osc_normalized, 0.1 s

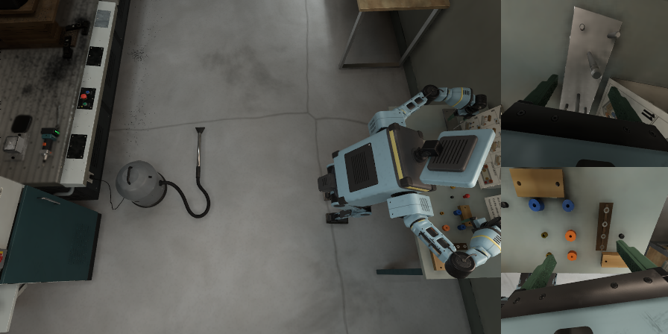R 439 -368 171, 0 0 -100, 24 -97 0, 110. L 649 391 60, 1 1 -100, 100 -3 1, 92. Base. Camera -732 -548 1793, -1 35 -94, 100 -2 -2

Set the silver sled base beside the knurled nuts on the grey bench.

[0.000, 0.000, 0.000, 0.000, 0.000, 0.000, -1.00, -0.007, -0.031, -0.031, 0.000, -0.001, -0.013, -0.67, 0.000, 0.000, 0.000]
